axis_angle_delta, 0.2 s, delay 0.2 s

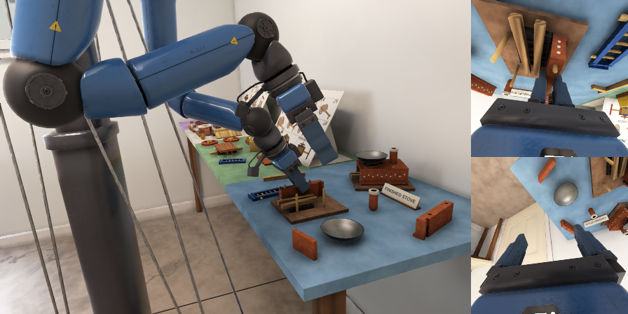R 349 -170 226, 46 -8 -89, 17 99 0, 94. L 386 86 52, 51 8 -86, -17 98 -1, 17. Base. Camera 154 -698 376, 7 96 -27, 99 -10 -9

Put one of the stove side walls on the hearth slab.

right position: 0.1 0.0 0.0
left position: -0.1 0.1 -0.3; rotation: -0.16 0.29 0.94 1.4; gripper: 0.9
base: 0.0 0.0 0.0
